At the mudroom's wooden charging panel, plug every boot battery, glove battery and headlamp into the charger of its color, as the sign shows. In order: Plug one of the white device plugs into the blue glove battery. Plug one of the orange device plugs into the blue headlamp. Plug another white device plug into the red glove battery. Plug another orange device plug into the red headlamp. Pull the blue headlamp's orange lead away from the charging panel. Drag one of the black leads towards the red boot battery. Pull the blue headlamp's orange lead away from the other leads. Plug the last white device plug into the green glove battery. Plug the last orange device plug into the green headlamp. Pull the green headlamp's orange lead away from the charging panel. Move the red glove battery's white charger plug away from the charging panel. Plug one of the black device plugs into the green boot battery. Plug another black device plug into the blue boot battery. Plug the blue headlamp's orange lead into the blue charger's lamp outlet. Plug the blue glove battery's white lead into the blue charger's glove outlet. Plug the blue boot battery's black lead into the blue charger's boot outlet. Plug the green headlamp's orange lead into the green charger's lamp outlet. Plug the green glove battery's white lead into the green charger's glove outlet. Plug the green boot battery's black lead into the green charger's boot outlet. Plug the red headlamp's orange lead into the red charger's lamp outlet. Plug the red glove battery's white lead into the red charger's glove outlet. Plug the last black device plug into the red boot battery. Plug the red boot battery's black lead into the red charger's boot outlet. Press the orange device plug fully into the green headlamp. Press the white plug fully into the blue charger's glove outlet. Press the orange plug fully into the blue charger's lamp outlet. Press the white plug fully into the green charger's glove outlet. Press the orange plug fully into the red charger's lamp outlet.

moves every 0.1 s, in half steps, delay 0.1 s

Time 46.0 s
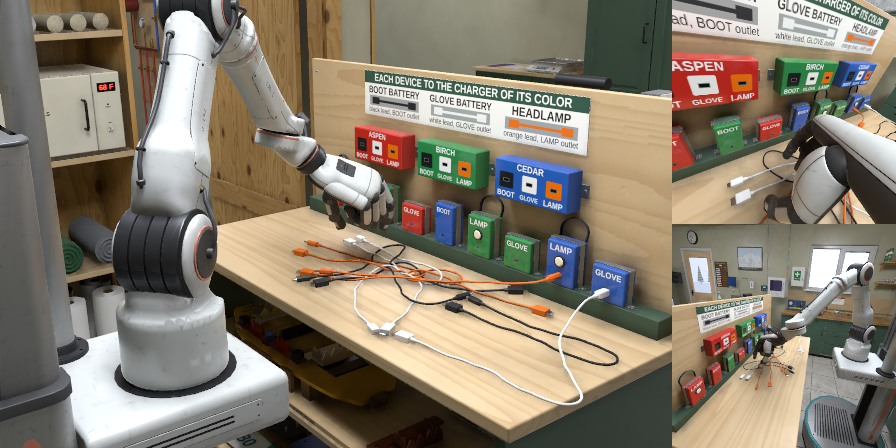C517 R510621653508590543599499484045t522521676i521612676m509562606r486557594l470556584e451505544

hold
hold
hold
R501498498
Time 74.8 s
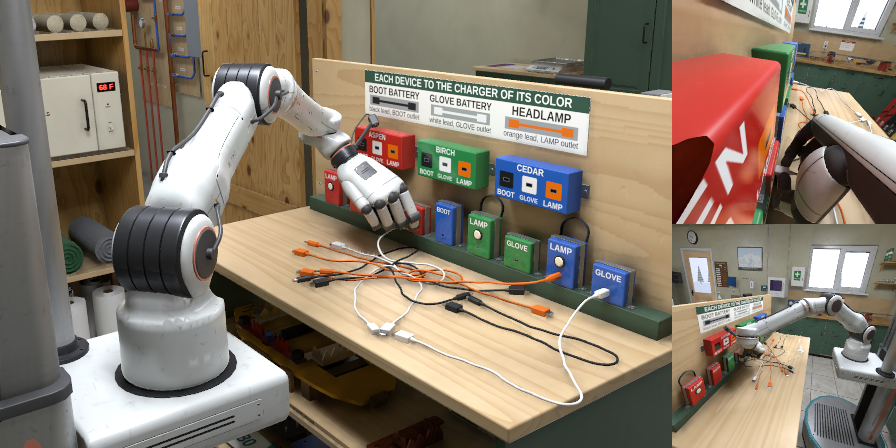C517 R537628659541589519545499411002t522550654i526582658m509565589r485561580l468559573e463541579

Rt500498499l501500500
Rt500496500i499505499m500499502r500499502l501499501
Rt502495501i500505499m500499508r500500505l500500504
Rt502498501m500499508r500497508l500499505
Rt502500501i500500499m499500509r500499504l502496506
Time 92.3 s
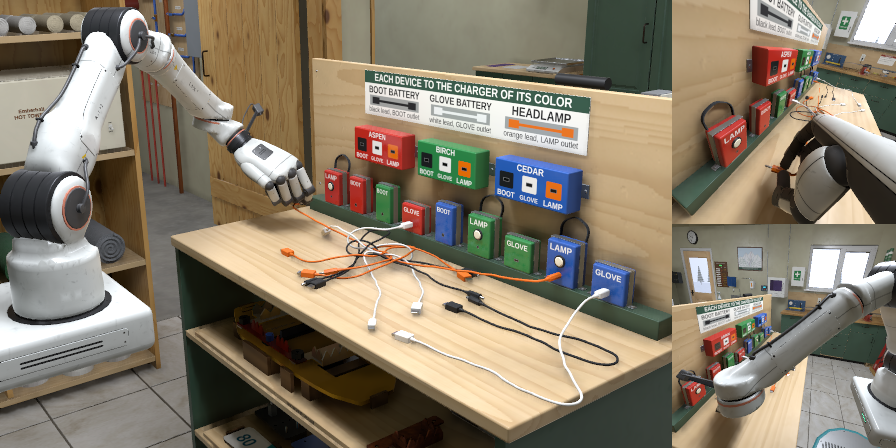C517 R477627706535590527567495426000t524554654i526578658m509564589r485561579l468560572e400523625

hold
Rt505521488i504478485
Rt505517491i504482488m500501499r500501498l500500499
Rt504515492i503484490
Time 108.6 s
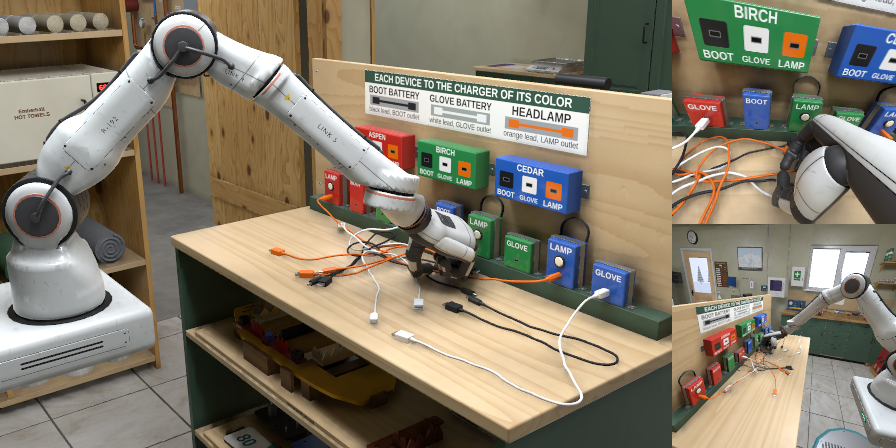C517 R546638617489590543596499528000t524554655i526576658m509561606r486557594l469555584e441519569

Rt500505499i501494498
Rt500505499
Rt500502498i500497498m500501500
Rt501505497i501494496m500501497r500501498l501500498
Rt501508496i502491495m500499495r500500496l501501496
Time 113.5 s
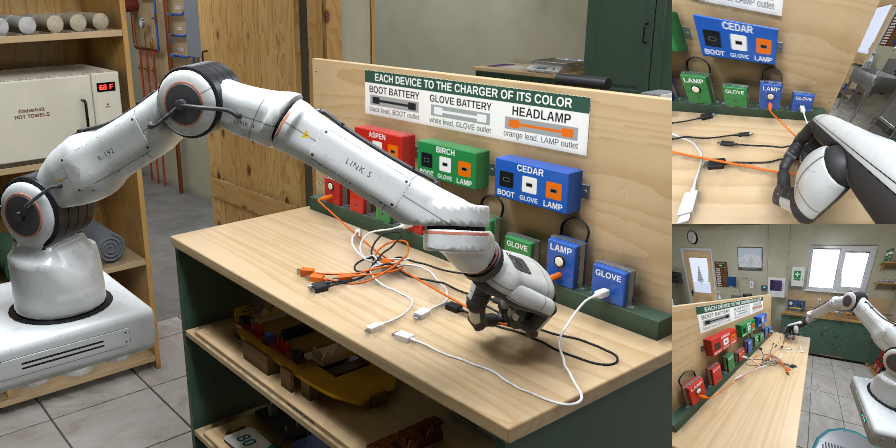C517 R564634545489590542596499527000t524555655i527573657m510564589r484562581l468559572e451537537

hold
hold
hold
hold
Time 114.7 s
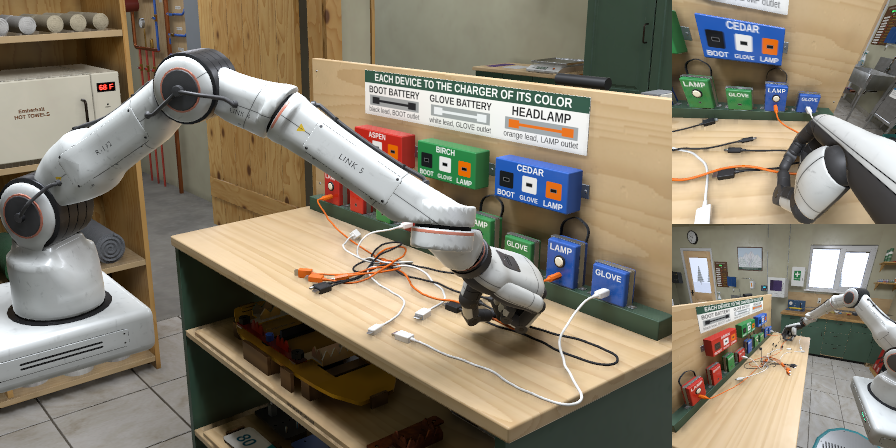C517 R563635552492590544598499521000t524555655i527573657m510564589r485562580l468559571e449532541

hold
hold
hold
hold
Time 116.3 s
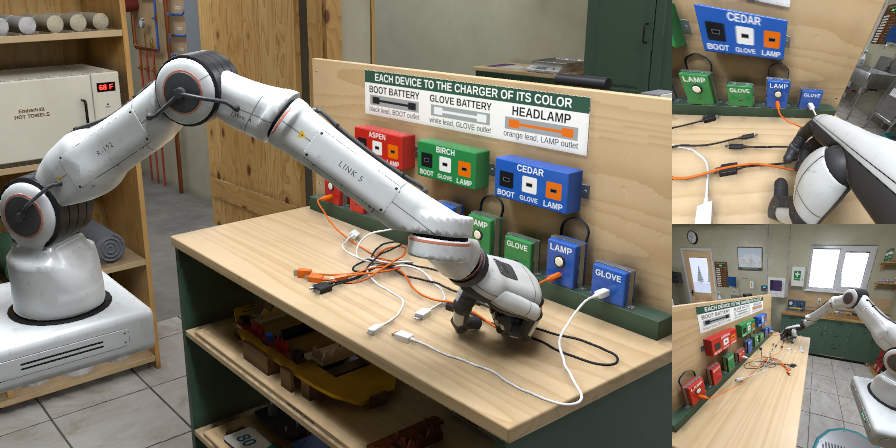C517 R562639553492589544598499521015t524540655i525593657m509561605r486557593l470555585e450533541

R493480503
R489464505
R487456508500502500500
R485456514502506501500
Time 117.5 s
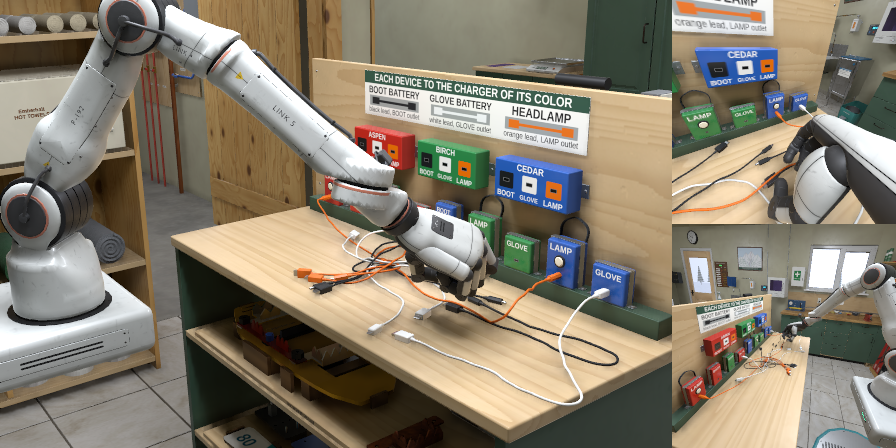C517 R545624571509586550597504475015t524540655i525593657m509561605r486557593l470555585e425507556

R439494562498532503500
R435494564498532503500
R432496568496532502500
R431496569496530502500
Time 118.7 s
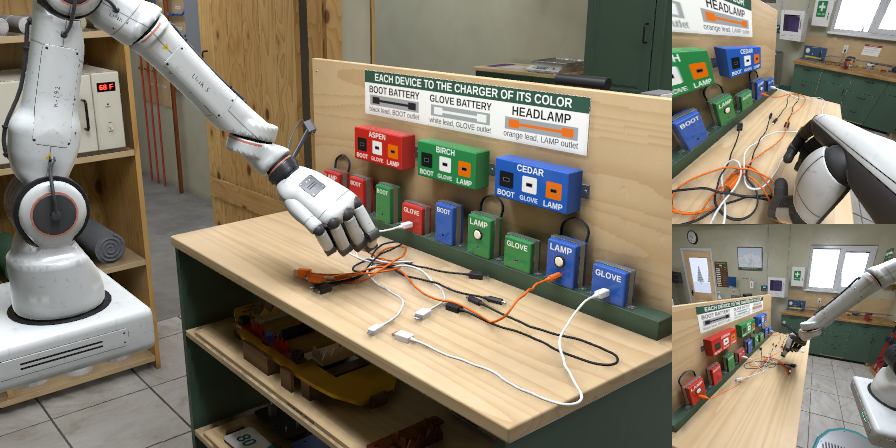C517 R506621611537589527562498421015t524540655i525593657m509561605r486557593l470555585e395496574

R479498527
R495500511501500503500
hold
hold
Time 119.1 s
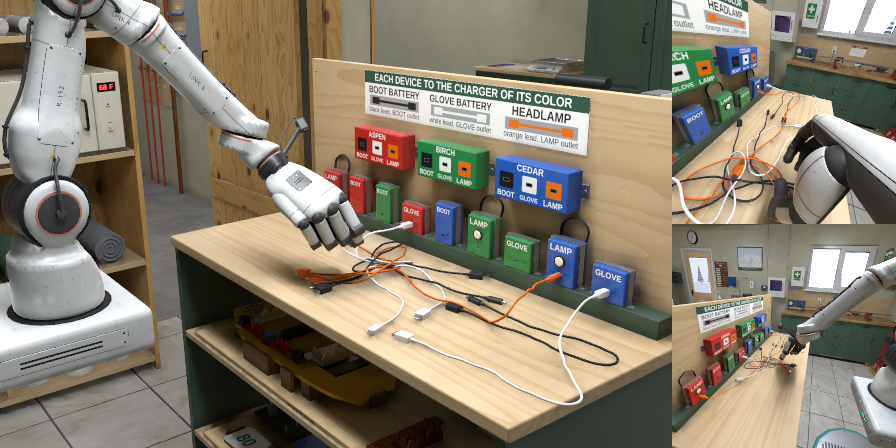C517 R503620615537589525559498419015t524540655i525593657m509561605r486557593l470555585e395497576

hold
hold
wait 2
R501498498
hold
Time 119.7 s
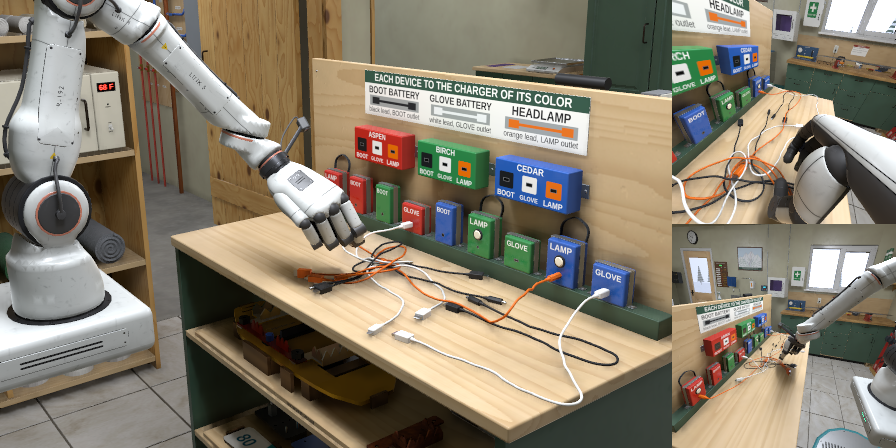C517 R503620615537589525559498419015t524540655i525593657m509561605r486557593l470555585e395497576

R501500498
hold
hold
R515504503t500498500i499503500
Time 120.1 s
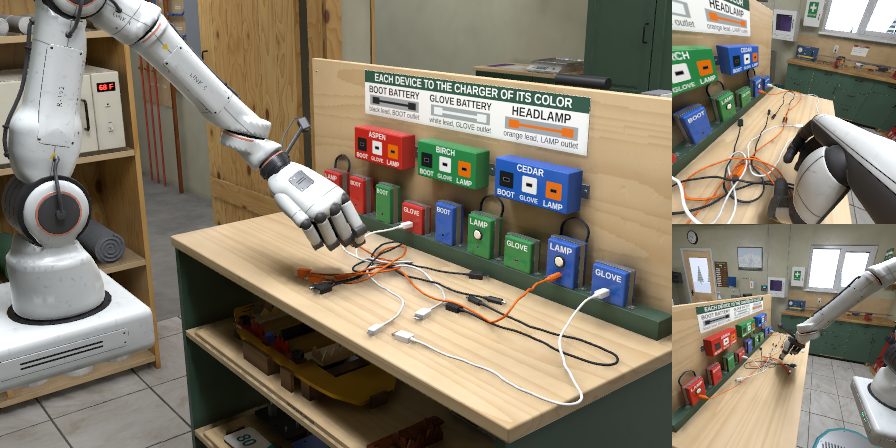C517 R504621615537589525559498419015t524540655i525593657m509561605r486557593l470555585e395497576

R532510507t499493500i499507500
R547514510i499507499
R554518510
R559522509
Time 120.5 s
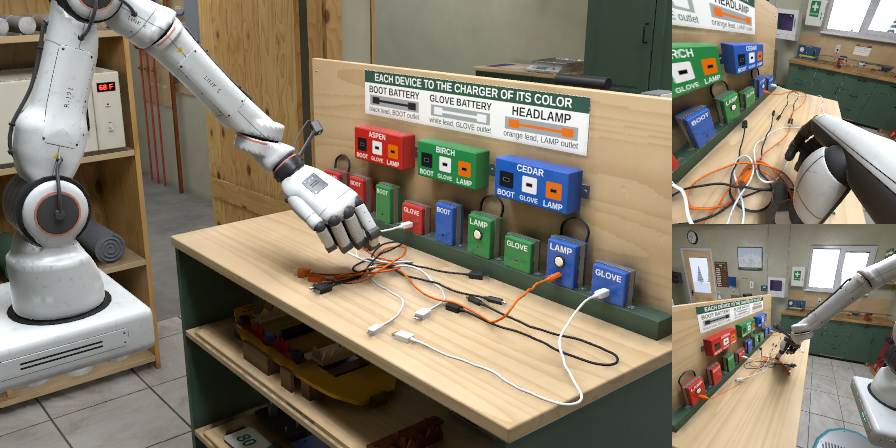C517 R513624617536590525559499419025t523534655i524600656m509561606r486557593l470555585e403499580

R558524510
R543528508
R521532505
R509538501
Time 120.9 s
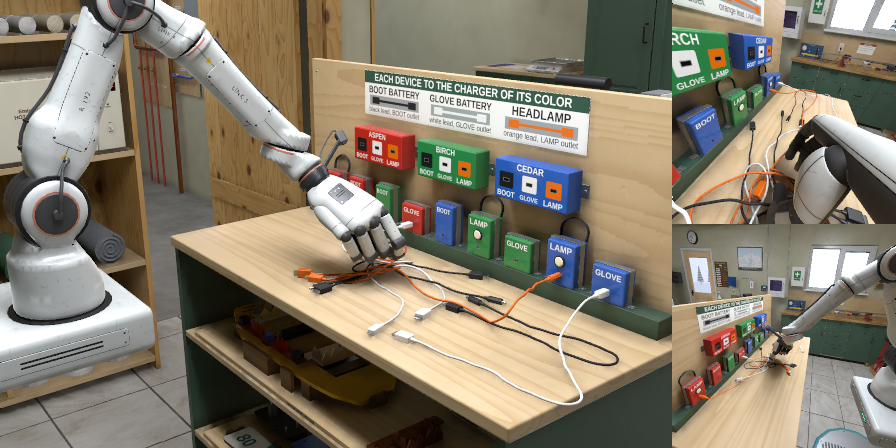C517 R522630619536590525559499419026t523534655i523600656m509562606r486557593l470555585e413504585

R501540498
R498538499
R497530498
R498518499
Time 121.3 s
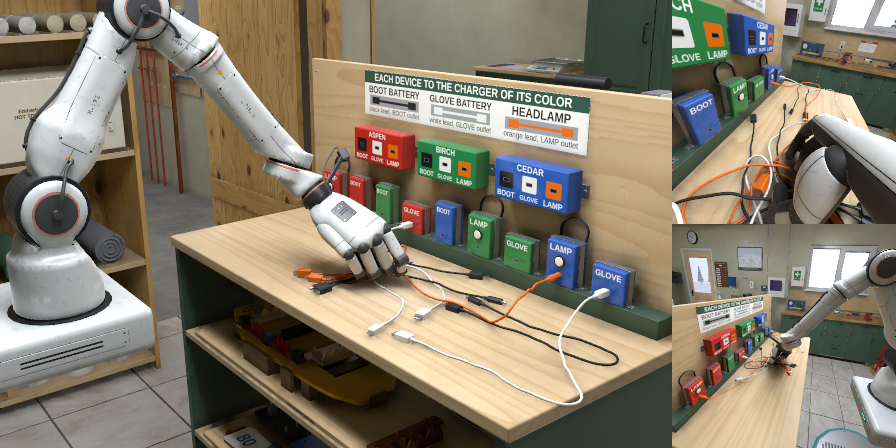C517 R523639619537589525559499420026t523534655i523600656m509562606r486557593l470555585e418507589

R497508498
hold
R499504497
Rt500506500i500498500
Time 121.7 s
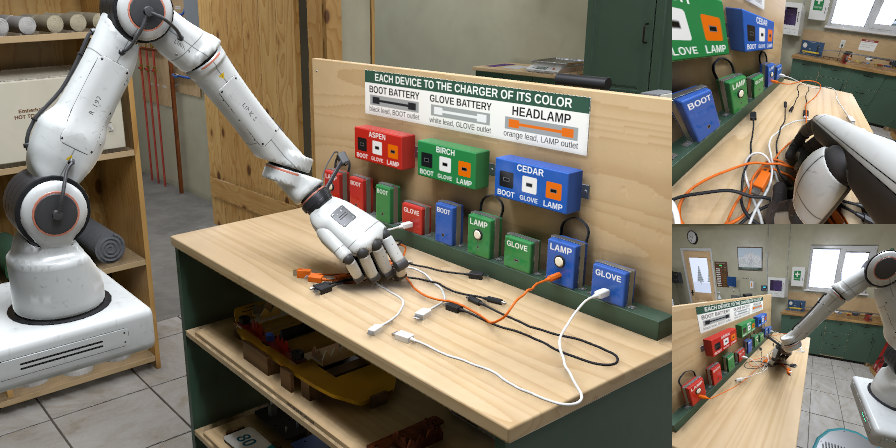C517 R523639619537589526559499419026t524534654i523600656m509562606r486557593l470555585e418507589

Rt500508500i500495500
Rt499502500
Ri501495500
Ri501495500
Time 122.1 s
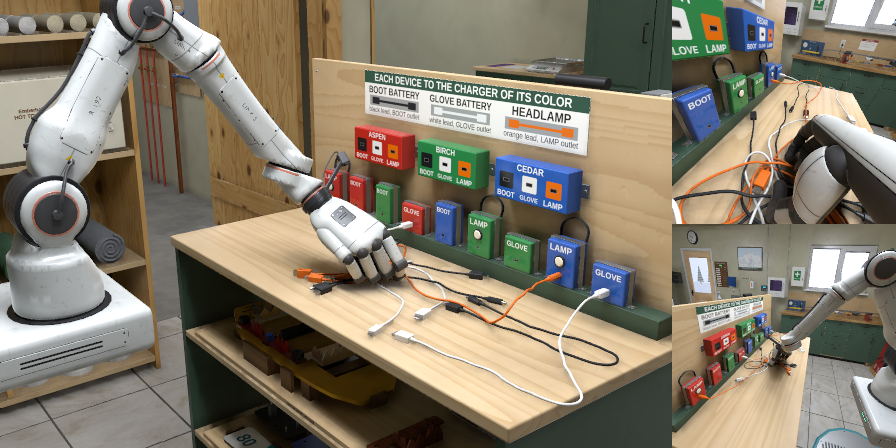C517 R523639619537589526559499419021t525536654i524595656m509561606r486557593l470555585e418507589

Rt499499500
Ri500495501
Ri500495501
Rt499500501i500495500
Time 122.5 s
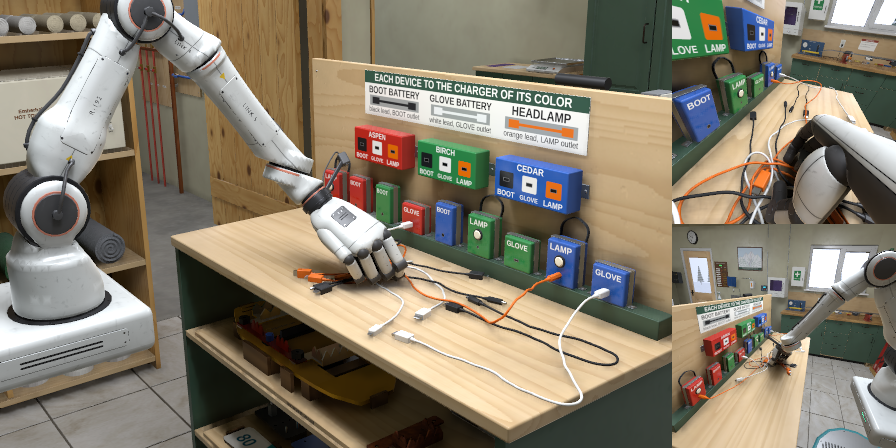C517 R523640619537589526559499419018t525535654i525589657m509561605r486557593l470555585e418507589

Ri501494499
Ri501494500
Ri501495500
R498502499i501495500
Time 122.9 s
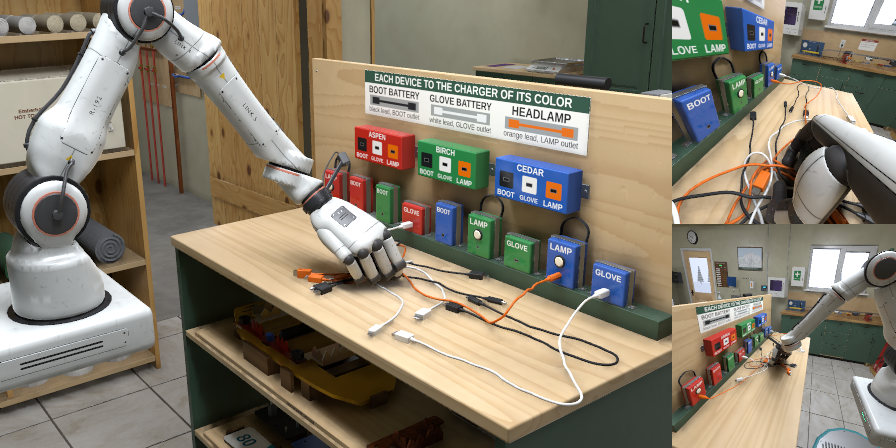C517 R523640619537589526559499419015t525536654i526583657m509561605r486557593l470555585e418507589

Ri501494499
Ri500494499
Ri500494500
Ri500495500
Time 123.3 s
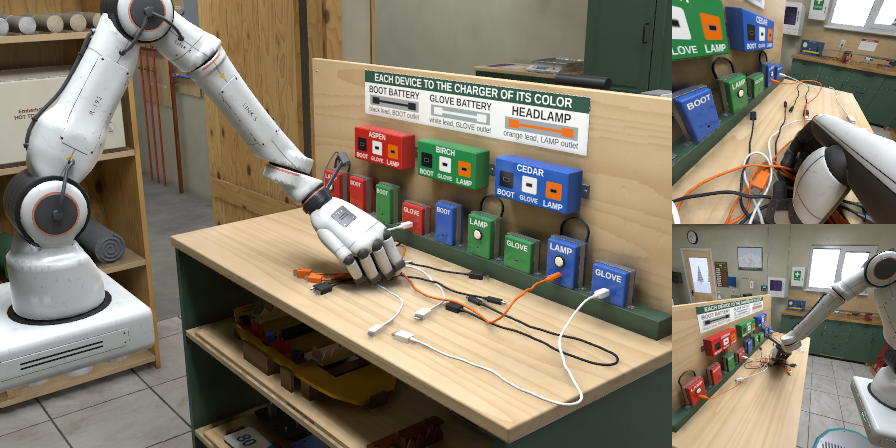C517 R523640619537589526559499419012t525536654i526577657m509561605r486557593l470555585e418507589

Ri501495499
Ri501494498
Rt500507500i501497498m500500499r500500499l500500499
Rt499506500i500498499m500501500r500500501l501500500
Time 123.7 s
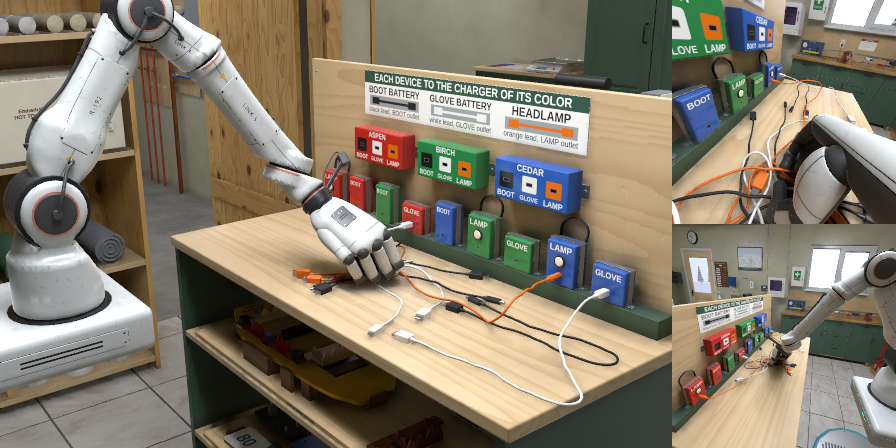C517 R523640619537589526559499419009t525536654i527572656m509561605r486557593l470555585e418507589

Rt499505500r500500501l501500500
Rt500508498i501494497m500500498r500500498l500500498
Rt499505500i500498500m500500501r499500500l499500500
Rt499509499i500498499m499500500r500501500l500501500
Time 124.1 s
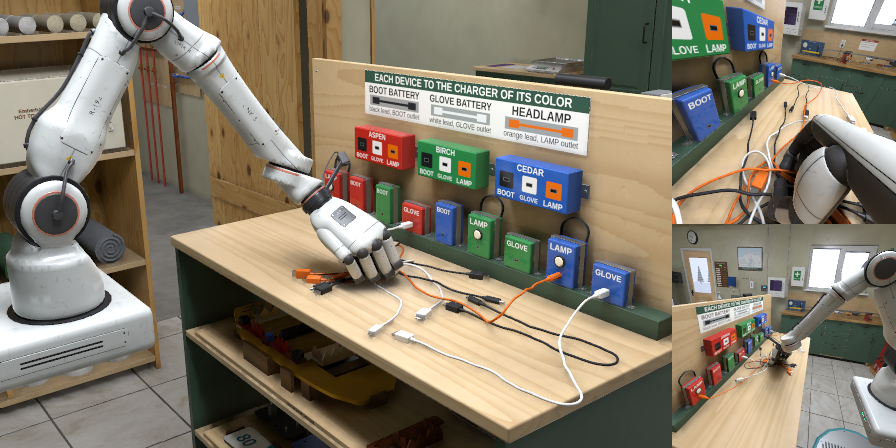C517 R523640619537589526559499419004t525541654i527571656m509562604r486557592l469555583e418507589

Rt500513497i501494496m500500497r500501497l501501498
Rt500508499i501496498m500500499r500500499l501500500
Rt501510497i502492496m500500497r500500497l500500497
Rt501514495i502488493m500500495r500500496l500500496
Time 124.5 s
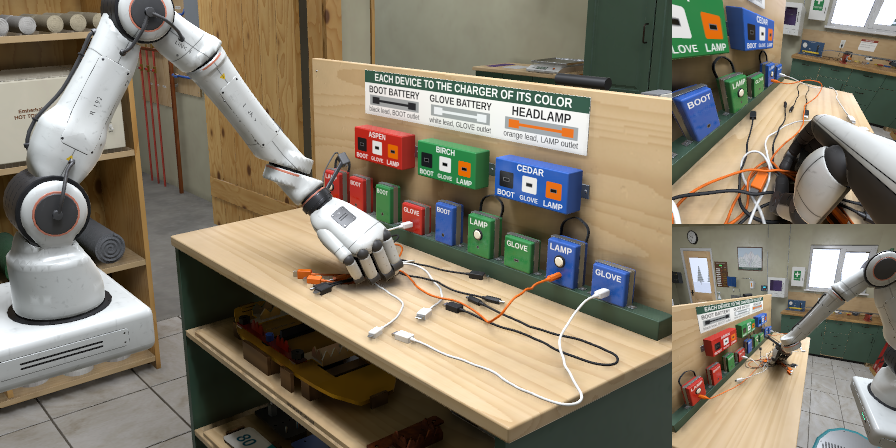C517 R523640619537589526559499419000t525546654i528571656m509562603r486557591l470556583e418507589

Ri502488493l501501496
Rt501513495m500500496r500501496l501501497
Rt501514495i501489493m500500496r500501496l501501497
R498490499t502515494i503488492m500500496r500501496l500501497
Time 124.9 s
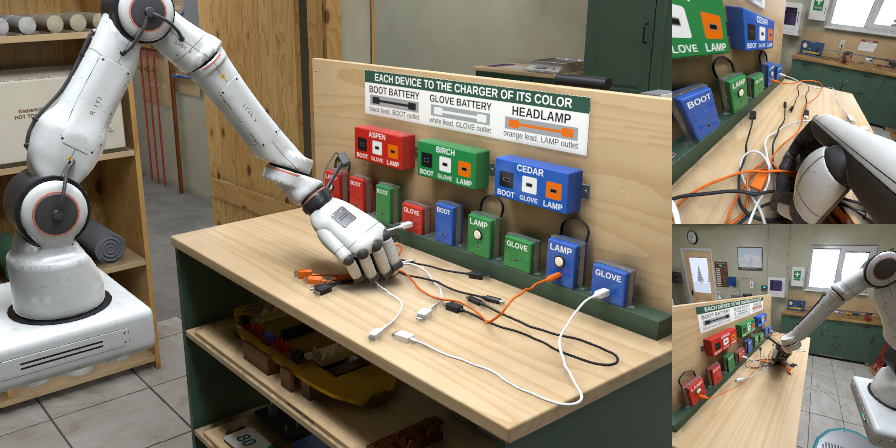C517 R523640619537589526559499419000t524548654i527569655m509562596r486558585l470557577e418507589

R500478500t502516494m500500496r500501496l500501497
R502464501m500500496r500501496l500501497
R501456503t502514494m500501496l500501497
R496452509t502511496i502491495r499502498l500501498
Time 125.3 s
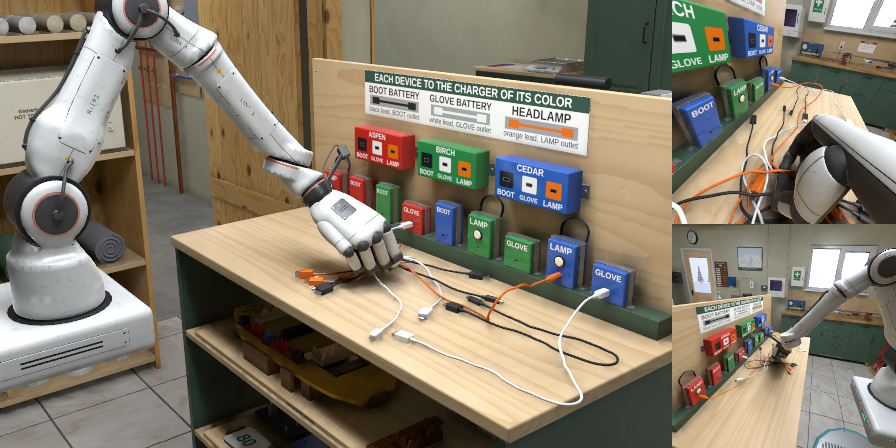C517 R523634619537589525559499419000t524549654i527569655m509562591r486559581l469559573e415505587

R494452515t501508497i501493496m500502498r499502498
R488460528i501494497
R479474541t502510496i502493495r500501499
R471486553t502511495i502491494
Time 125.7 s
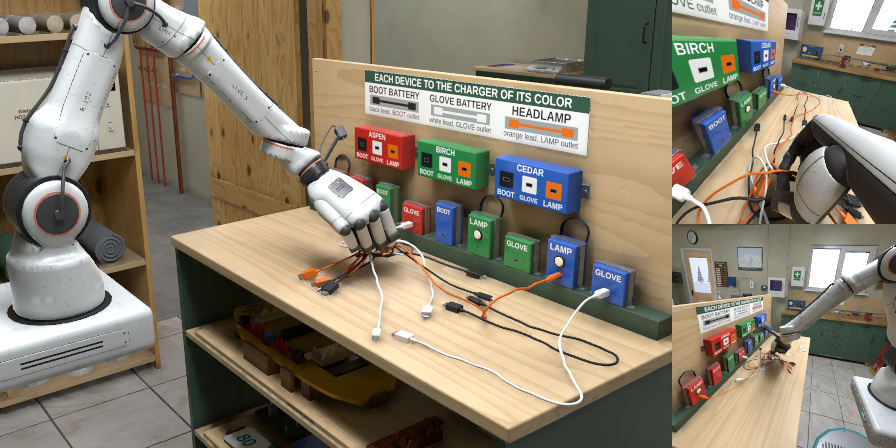C517 R520625626537589525559498419000t523549655i528569655m509564589r486561579l469560572e410503587

R468494558t503513495i502490494
R465502559t502514494i501489493
R464506557t503516493i503487492
R466512554
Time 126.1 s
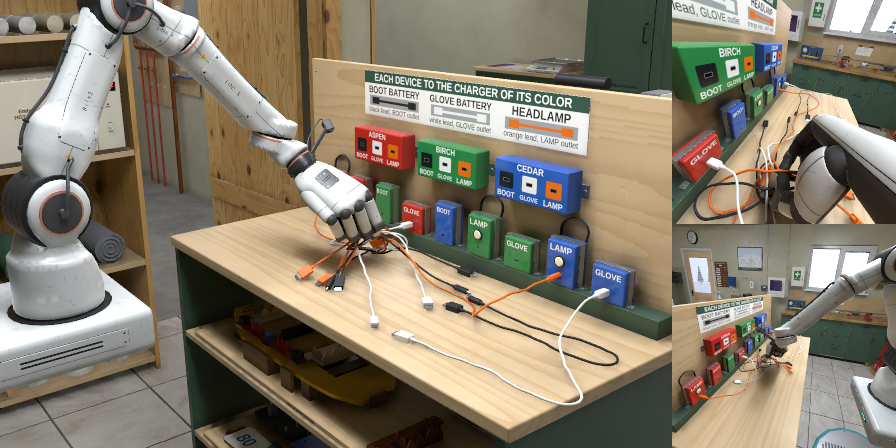C517 R513626638537589525559498419000t523549655i527569655m509564589r486561579l469560572e409504592

R469514549
R480510530
R491504510
hold
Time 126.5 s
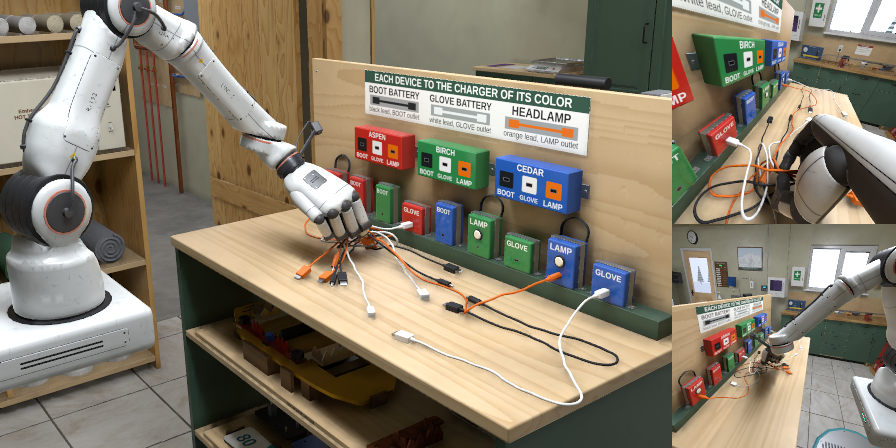C517 R509628646537589525559498419000t523549655i527569655m509564589r486561579l469560572e409506596

hold
hold
hold
hold
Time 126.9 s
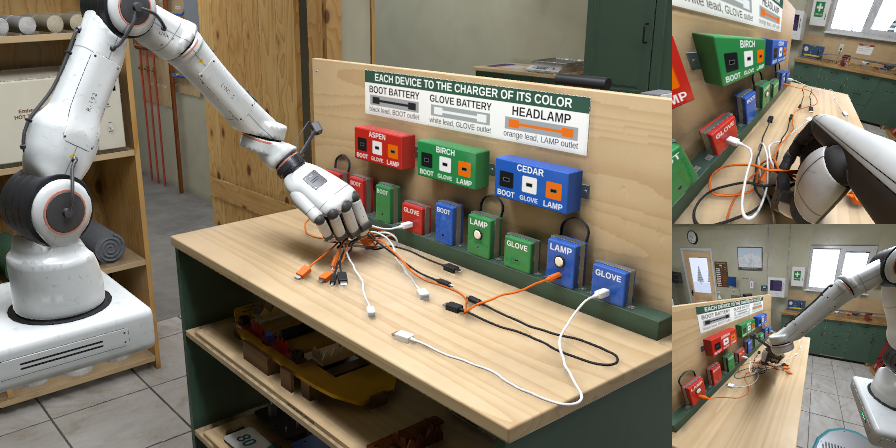C517 R509628646537589525559498419000t523549655i527569655m509564589r486561579l469560572e409506596

R498498496
hold
hold
R499498497
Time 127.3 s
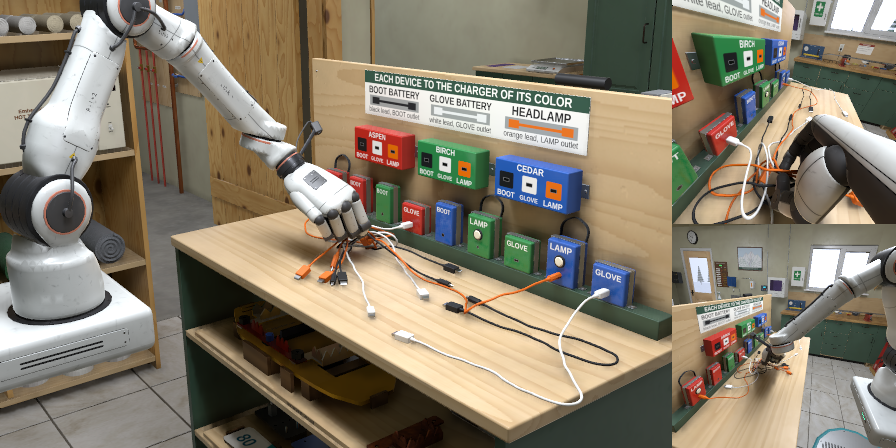C517 R509628645537589525559498419000t523549655i527569655m509564589r486561579l469560572e409505595

hold
hold
hold
hold
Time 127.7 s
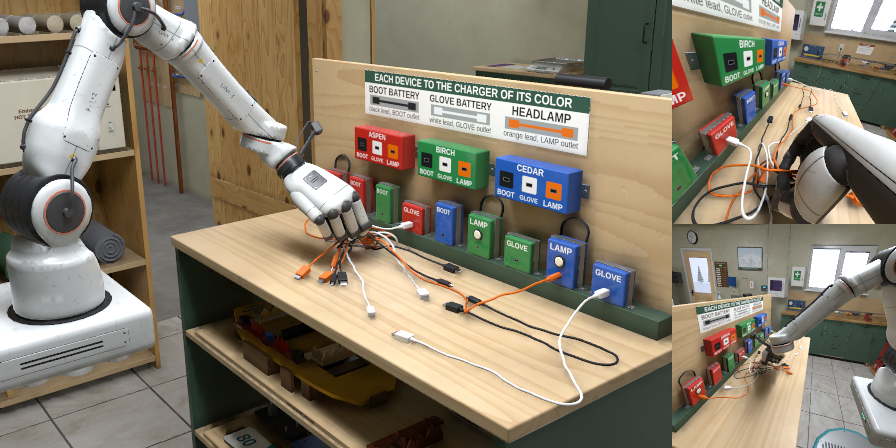C517 R509628645537589525559498419000t523549655i527569655m509564589r486561579l469560572e409505595

hold
hold
hold
hold
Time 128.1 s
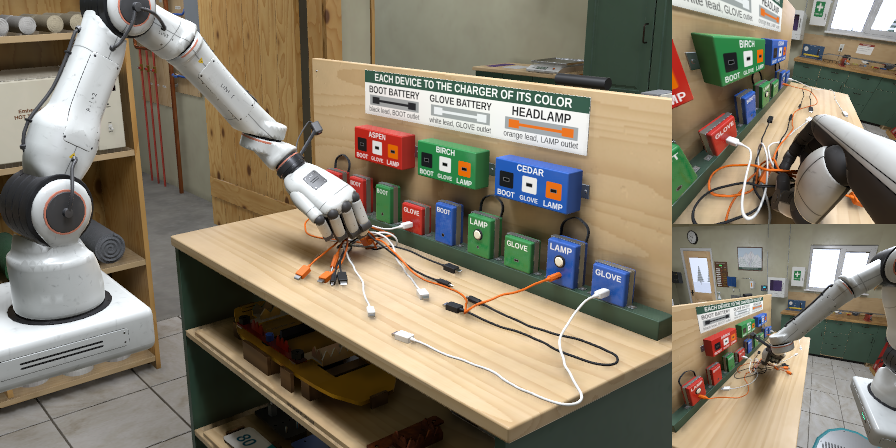C517 R509628645537589525559498419000t523549655i527569655m509564589r486561579l469560572e409505595

hold
hold
R493480496
R488462492
R482448490
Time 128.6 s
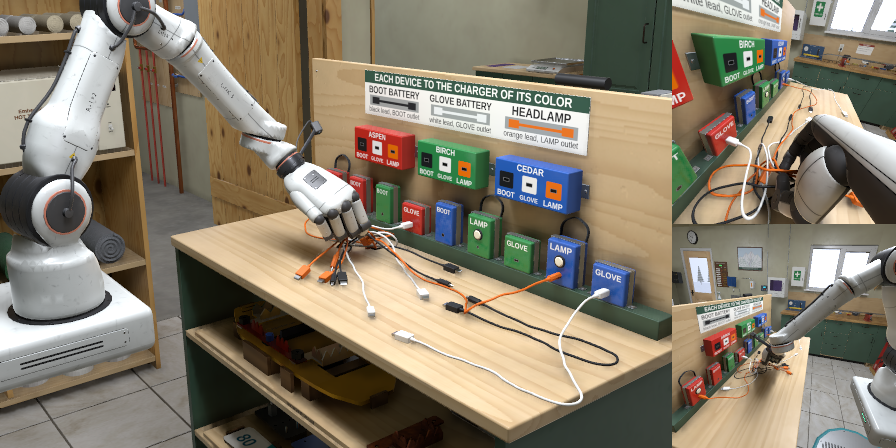C517 R508626645537589525559498419000t523549655i527569655m509564589r486561579l469560572e407504593

R481444492
R483442493
R485444494
R483446496
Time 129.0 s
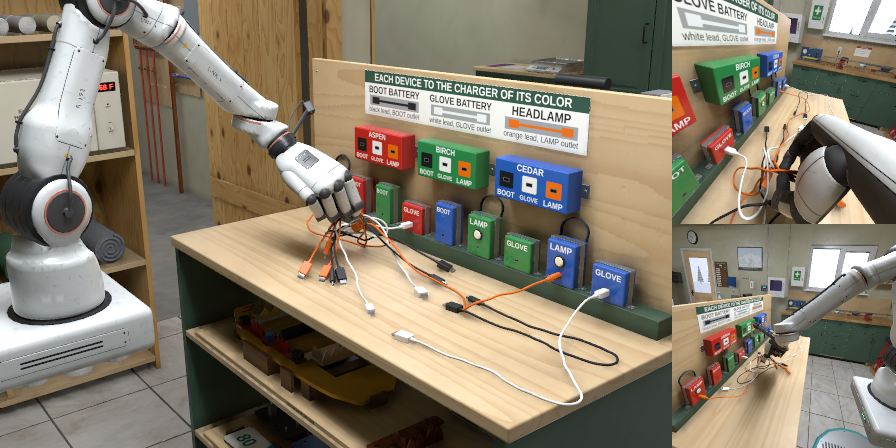C517 R505614644537589525559498419000t523549655i527569655m509564589r486561579l469560572e400500587

R486450500
R491470499
R498488499
hold
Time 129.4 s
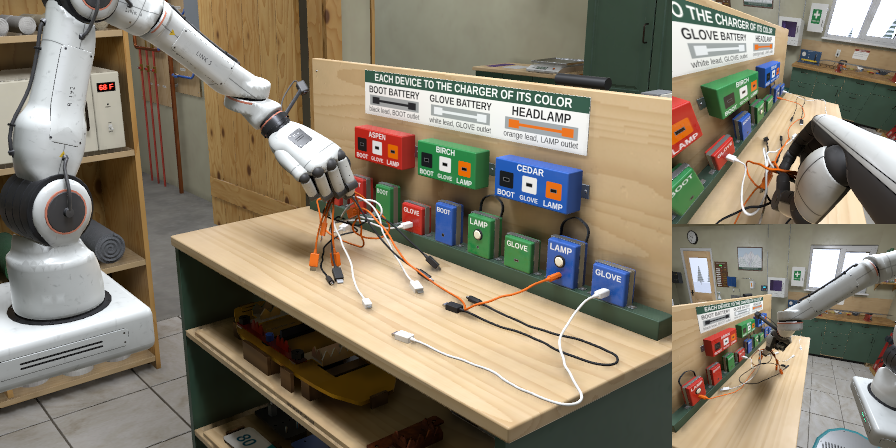C517 R502606643537589525559498419000t523549655i527569655m509564589r486561579l469560572e397498584

hold
hold
hold
R496500499500514500500
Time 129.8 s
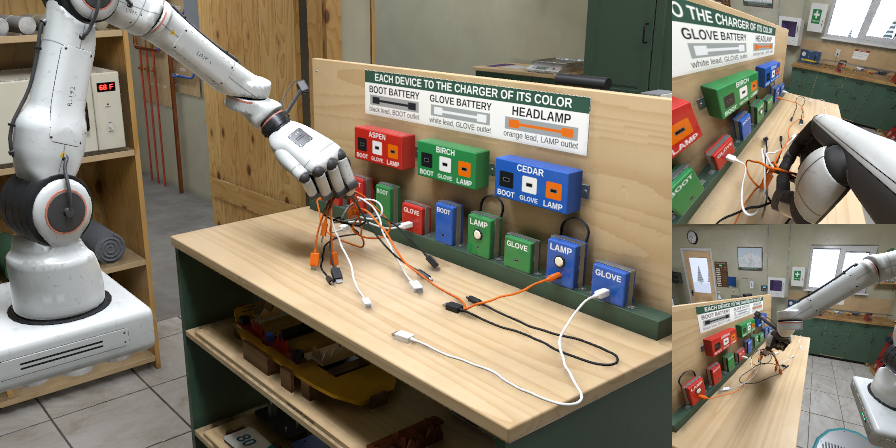C517 R502606644537589525559498419000t523549655i527569655m509564589r486561579l469560572e397498584

R493502500500530500500
R492502502500534500500
R492502502500534500500
R492502502500536500500
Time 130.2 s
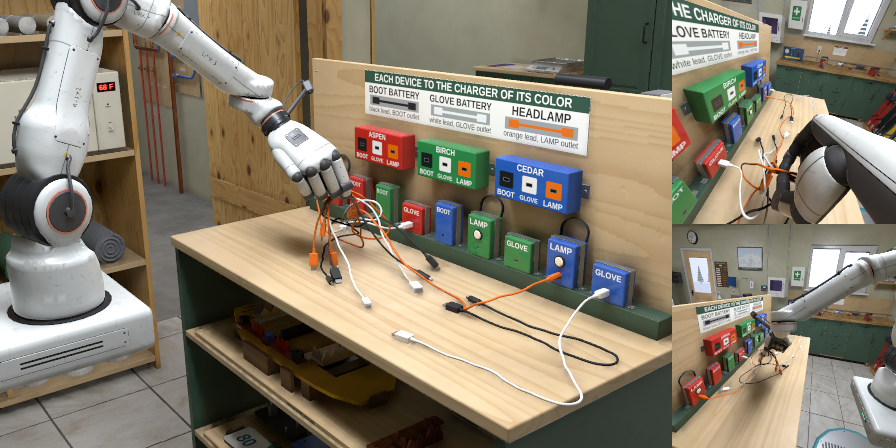C517 R501606644541589518542499409000t523549655i527569655m509564589r486561579l469560572e401501591

R493504503500536500500
R493504503499534502500
R494502501499534502500
R494502501500534500500
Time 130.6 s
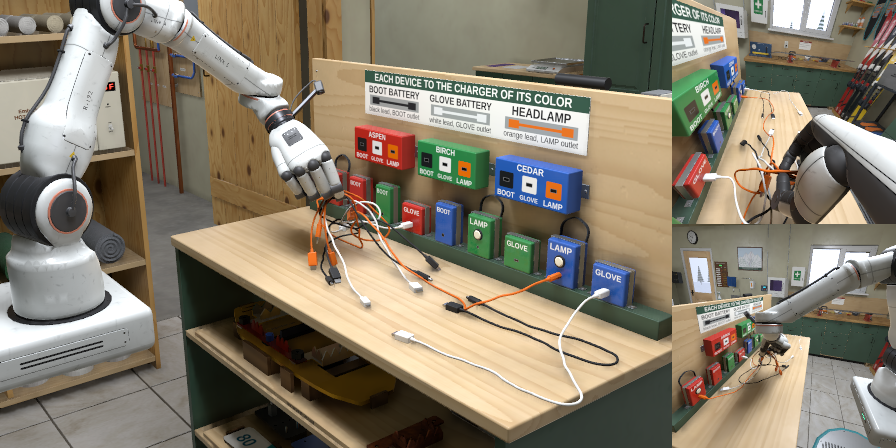C517 R500607644544590506517498401000t523549655i527569655m509564589r486561579l469560572e406506599

R493502500500536500500
R493502500500536500500
R494502501500534500500
R494502501500534500500
